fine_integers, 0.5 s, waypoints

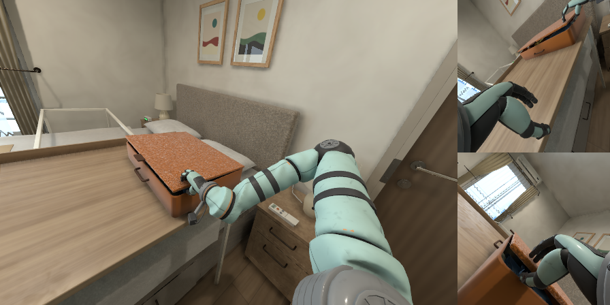R 542 -304 126, 68 -5 -73, 73 -5 69, 31, tips 12 18 104, 17 62 105, 3 61 105. L 454 200 124, 1 -17 -99, -85 52 -10, 44, tips 12 -11 105, 18 -67 105, 4 -68 105. Base. Head -46 17. Camera 165 -67 473, 59 -69 -42, -70 -70 14
54222,-30411,12569,18348,17068,6779,3115,1227,1796,10419,1743,6194,10482,314,6149,10545,45406,20044,12398,14811,-26780,2389,4404,1221,-1083,10470,1761,-6721,10522,361,-6772,10527,0,0,0,-8010,3007

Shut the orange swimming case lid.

53520,-30509,12217,19282,17957,5682,3919,1274,1329,10444,1748,6562,10530,313,6484,10547,45381,20009,12396,14811,-26789,2385,4385,1234,-1057,10470,1755,-6719,10522,366,-6797,10522,11,2,0,-8013,3009
